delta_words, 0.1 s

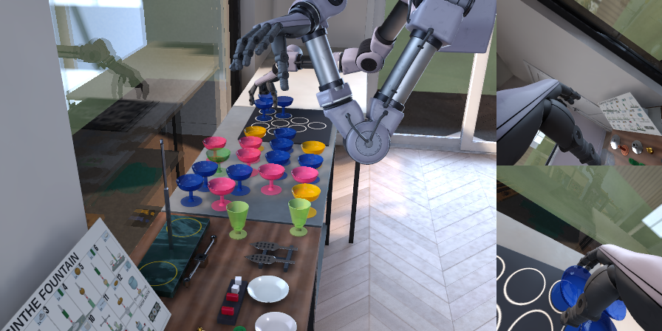R 53 692 1981, 0 100 0, -89 0 45, 83, tips 15 -2 124, 25 96 125, 5 96 125, -11 40 66, -27 37 59. L 22 286 984, -21 81 -54, 78 48 41, 96, tips 15 12 123, 26 -105 124, 5 -106 125, -16 -106 122, -40 -102 103. Base. Camera 762, -1 44 90, 100 1 0

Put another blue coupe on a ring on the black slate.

R up 15 open 1t500500500i500500500m500500500r500500500l500501500 B500500500
